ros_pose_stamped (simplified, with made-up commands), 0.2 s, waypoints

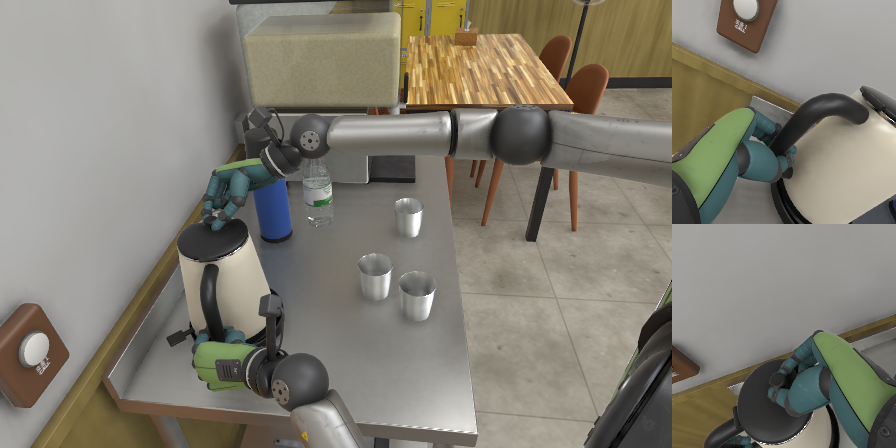R 708 220 1085, -15 76 -64, 98 17 -3, 7, tips 17 27 124, 16 54 125, 7 45 63, -10 42 56, -22 42 51. L 606 292 947, 81 -40 -43, -45 -89 -1, 0, tips 16 -43 122, 24 -52 125, 5 -48 122, -10 -43 56, -22 -41 51. Camera 85 456 1515, 63 -51 -58, -66 -75 -5
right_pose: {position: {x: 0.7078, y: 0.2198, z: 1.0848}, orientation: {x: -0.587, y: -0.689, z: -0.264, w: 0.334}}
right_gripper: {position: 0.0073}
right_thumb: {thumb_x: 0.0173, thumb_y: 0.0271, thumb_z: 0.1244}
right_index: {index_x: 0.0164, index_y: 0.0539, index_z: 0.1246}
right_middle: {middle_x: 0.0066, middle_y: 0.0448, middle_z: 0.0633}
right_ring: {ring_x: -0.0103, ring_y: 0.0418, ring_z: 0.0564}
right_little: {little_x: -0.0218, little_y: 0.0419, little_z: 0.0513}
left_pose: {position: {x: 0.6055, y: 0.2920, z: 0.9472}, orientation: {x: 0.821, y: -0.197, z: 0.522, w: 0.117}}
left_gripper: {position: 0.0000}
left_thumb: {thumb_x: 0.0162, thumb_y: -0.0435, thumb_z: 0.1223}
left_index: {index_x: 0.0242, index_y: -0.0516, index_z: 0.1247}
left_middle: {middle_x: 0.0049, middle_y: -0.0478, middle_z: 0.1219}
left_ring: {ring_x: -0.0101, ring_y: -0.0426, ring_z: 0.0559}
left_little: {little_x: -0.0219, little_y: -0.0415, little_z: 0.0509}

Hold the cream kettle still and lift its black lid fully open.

right_pose: {position: {x: 0.7139, y: 0.2139, z: 1.0969}, orientation: {x: -0.587, y: -0.687, z: -0.272, w: 0.332}}
right_gripper: {position: 0.0000}
right_thumb: {thumb_x: 0.0207, thumb_y: 0.0686, thumb_z: 0.1045}
right_index: {index_x: 0.0244, index_y: 0.0201, index_z: 0.1027}
right_middle: {middle_x: 0.0066, middle_y: 0.0448, middle_z: 0.0631}
right_ring: {ring_x: -0.0102, ring_y: 0.0437, ring_z: 0.0554}
right_little: {little_x: -0.0214, little_y: 0.0420, little_z: 0.0512}
left_pose: {position: {x: 0.6014, y: 0.2952, z: 0.9412}, orientation: {x: 0.823, y: -0.196, z: 0.520, w: 0.118}}
left_thumb: {thumb_x: 0.0197, thumb_y: -0.0748, thumb_z: 0.1046}
left_index: {index_x: 0.0183, index_y: -0.0326, index_z: 0.1156}
left_middle: {middle_x: 0.0050, middle_y: -0.0362, middle_z: 0.1142}
left_ring: {ring_x: -0.0106, ring_y: -0.0422, ring_z: 0.0564}
left_little: {little_x: -0.0212, little_y: -0.0406, little_z: 0.0516}
